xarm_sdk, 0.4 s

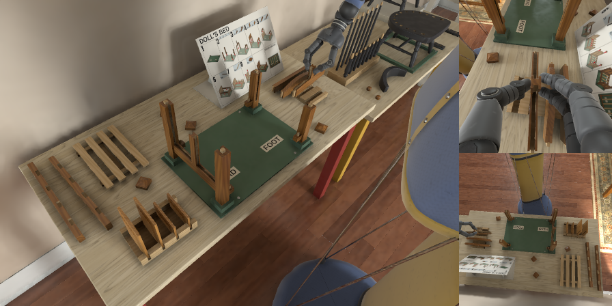R 461 -666 898, 22 64 -73, 95 -32 1, 12, tips 0 -18 176, 15 17 177, -15 16 178. Base. Camera 317 528 1694, 26 -59 -77, -91 -42 2
arm.set_servo_cartesian([461.1, -666.2, 897.7, 179.4, -42.7, 71.7])
arm.set_gripper_position(67)
arm.move_thumb(0.0, -17.9, 175.7)
arm.move_index(15.2, 16.6, 177.5)
arm.move_middle(-15.2, 16.5, 177.6)
base.move(0.0, 0.0, 0.0)

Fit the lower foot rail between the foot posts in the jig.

arm.set_servo_cartesian([469.5, -654.7, 970.1, 180.0, -43.0, 87.9])
arm.set_gripper_position(2)
arm.move_thumb(0.0, 3.8, 165.6)
arm.move_index(15.2, -0.4, 170.6)
arm.move_middle(-15.2, -0.4, 170.7)
